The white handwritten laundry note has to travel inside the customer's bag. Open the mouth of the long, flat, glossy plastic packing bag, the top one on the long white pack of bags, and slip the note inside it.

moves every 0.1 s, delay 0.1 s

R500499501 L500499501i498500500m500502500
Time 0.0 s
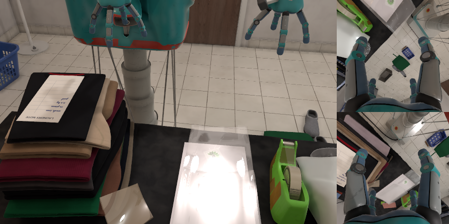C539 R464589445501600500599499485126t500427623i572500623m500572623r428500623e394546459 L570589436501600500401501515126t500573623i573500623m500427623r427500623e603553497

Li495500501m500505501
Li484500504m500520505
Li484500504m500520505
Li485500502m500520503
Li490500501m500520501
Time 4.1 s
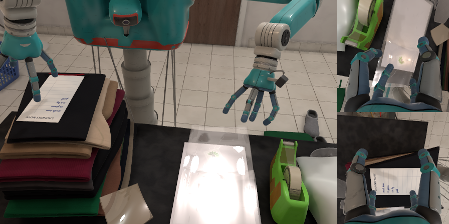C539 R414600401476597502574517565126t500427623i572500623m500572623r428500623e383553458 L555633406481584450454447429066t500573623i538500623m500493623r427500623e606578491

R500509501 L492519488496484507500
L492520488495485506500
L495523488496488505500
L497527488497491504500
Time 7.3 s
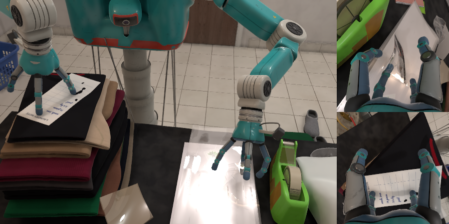C539 R420611408479597513597518517126t500427623i572500623m500573623r425500622e384559456 L548653378488577437486436425066t500573623i538500623m500493623r427500623e591608474

R511500508500517501500m500502499
R512501508500517501500 L500498501
R514501508500518501500m500502499r504500501
R514500508500518500500
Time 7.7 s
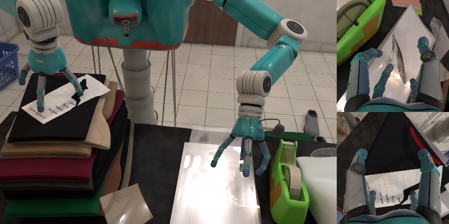C539 R425611411482597517598519492126t500427623i572500623m500573623r427500623e386559456 L547650378488577437486436425066t500573623i538500623m500493623r427500623e591607474

R513500507500517500500
R508500505500510500500m500501499
hold
R501500502501501500500
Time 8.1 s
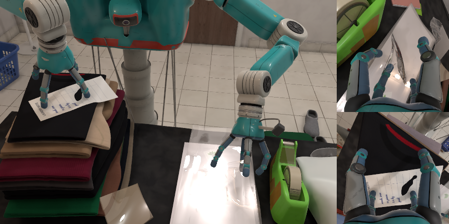C539 R429611413486597520594519471126t500427623i572500623m500574623r427500623e388560456 L547650378488577437486436425066t500573623i538500623m500493623r427500623e591607474

hold
Rr504500502
Rm500500501
hold
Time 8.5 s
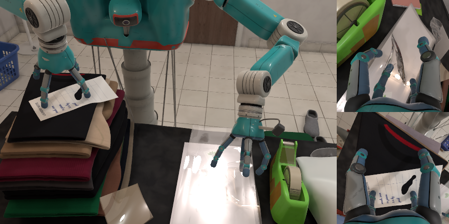C539 R430611413486597520593520470126t500427623i572500623m500574622r427500623e388560456 L547650378488577437486436425066t500573623i538500623m500493623r427500623e591607474

hold
Rm500499500
hold
hold
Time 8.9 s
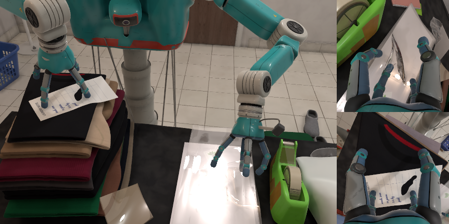C539 R430611413486597520593519470126t500427623i572500623m500574623r427500623e388560456 L547650378488577437486436425066t500573623i538500623m500493623r427500623e591607474

hold
hold
R504499501501505500500m500499501e505498500 L501500511
R508499501501511500500 L503501521
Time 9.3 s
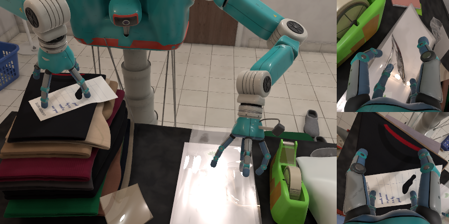C539 R430611413486597520593519470126t500427623i572500623m500574623r427500623e388560456 L547650378488577437486436425066t500573623i538500623m500493623r427500623e591607474

R511500501500514500500m500499501 L504500526
R510498501500514500500m500499500 L502498525500502500500
R506488501 L496489518500507500500
R502478503501503500500 L490480511500513500500
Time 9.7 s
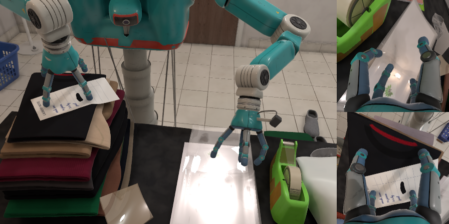C539 R433611413490597522587519454126t500427623i572500623m500572624r427500623e391560456 L548651388488577437485436425066t500573623i538500623m500493623r427500623e596606481

R496475515m500501499r501500500 L487475507500516500500
R491478530r498500499 L486474506500516500500
R488481541r497500499e460482510 L486473506500516500500
R487482546m500501500r497500499 L486473506500516501500
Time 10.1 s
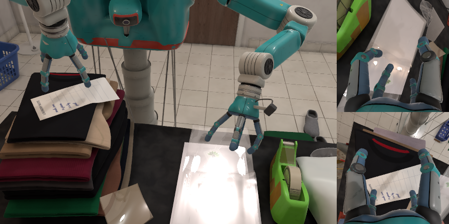C539 R432603419490597523585520452126t500427623i572500623m500572623r430500624e385555457 L542642391475577441469436430066t500573623i538500623m500493623r427500623e599598481

R486483548 L486473505500516501500
R486483548 L487475505500515500500
R484483548 L491484503500510500500
R482483545e469486519
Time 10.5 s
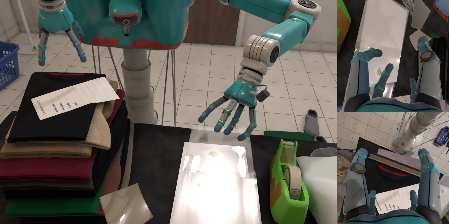C539 R426596439490597522585519452126t500427623i572500623m500573623r428500623e368548462 L536631393461577449454436439066t500573623i538500623m500493623r427500623e599592479

R471484532
R459486518
R451487510
R450487507e465493532
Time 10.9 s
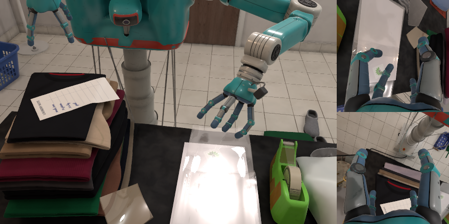C539 R413590453490597522585519452126t500427623i572500623m500573623r427500623e353544471 L535630394459577450452436440066t500573623i538500623m500493623r427500623e599592479

R451487507e469489535 Le501497500
R454487507e473493532
R471491505
R490497502
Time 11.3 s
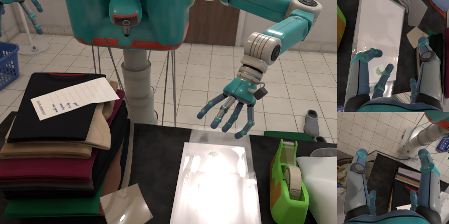C539 R392585455491597523585519452126t500427623i572500623m500573623r427500623e339541485 L535630394459577450452436440066t500573623i538500623m500493623r427500623e599591478

R500499500
R501499500500500500500
Lt500501500
L500498501i508500501m500491503r496500498
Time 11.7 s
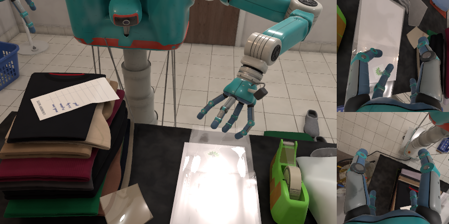C539 R390584455490597523585520452126t500427623i572500623m500573623r427500623e338541487 L535630393460577450452436440066t500573623i538500623m500493623r427500623e599591479

Li525500501m500469507r489500494
Li545500493m500452505r484500491
Li544500488m500445497r482500488
Li528500489m500460493r486500491
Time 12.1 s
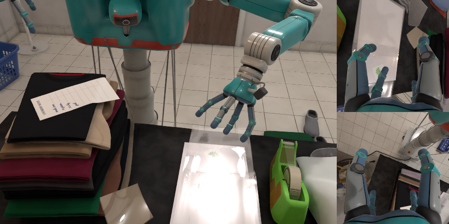C539 R390584455491597523585520452126t500427623i572500623m500573623r427500623e338541487 L535630394460577450452436440093t500574623i562500625m500467630r418500618e599591479

Li514500491r491500493
Li509500492r496500497
Lt500499500i507500494
L498497502500501500500t500495500m500503499
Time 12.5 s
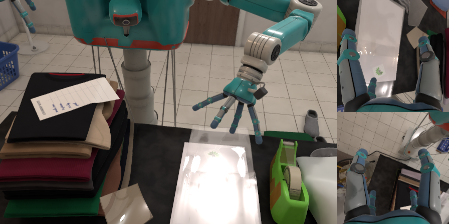C539 R390584455491597523585520452126t500427623i572500623m500573623r427500623e338541487 L535630394460577450452436440126t500574623i591500612m500429624r404500609e599591479

L485490508500507500500t500487500m500511500
L472481515500513500500t500488500m500511500
L465477518500516500500t500490499m500510499
L464477518500517500500t500493499m500510499
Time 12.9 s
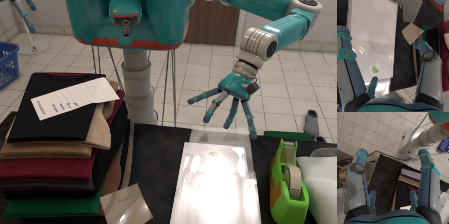C539 R390584455491597523585520452126t500427623i572500623m500573623r427500623e338541487 L531627396456577453448436443115t500564624i596500608m500436624r404500609e598590477

L464478518500517500500t500495500m500511500
L464478518500517500500t500495500m500512500
L464478518500517500500t500494500m500511500
L464478518500517500500t500493500m500505500
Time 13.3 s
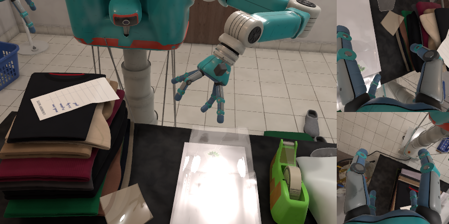C539 R390584455491597523585520452126t500427623i572500623m500573623r427500623e338541487 L513617404445577467434436460091t500554623i596500608m500450623r404500609e594590470

L462479518500517500500t500492500m500504500
L460481517500517500500t500499500m500501500
L457485516500517500500t500495500i498500502m500515498r502500501
L455488514500516501500t500499500i500500501m500501500r500500499
